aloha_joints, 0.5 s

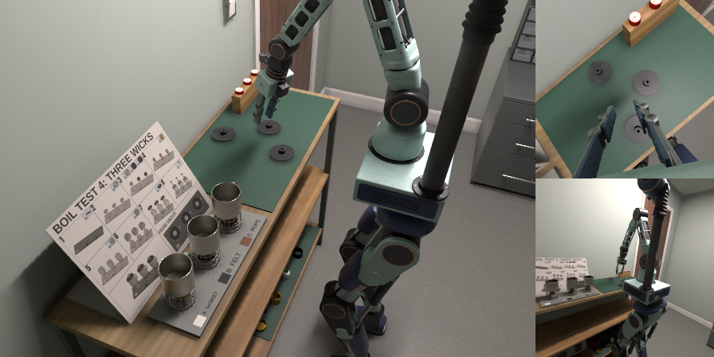R joints -7 18 -17 130 2 16 15, 457 -90 133, 27 -12 -96, -43 -91 0, 41. Torso joints 416. Base. Camera -32 1083 1004, 28 -69 -67, -93 -38 0
[-0.120, 0.307, -0.303, 2.274, 0.032, 0.284, 0.254, 0.30, 0.416, 0.000, 0.000, 0.000]

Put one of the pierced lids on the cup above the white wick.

[0.347, 0.475, -0.053, 2.185, 0.154, 0.166, -0.137, 0.30, 0.416, 0.000, 0.000, 0.000]
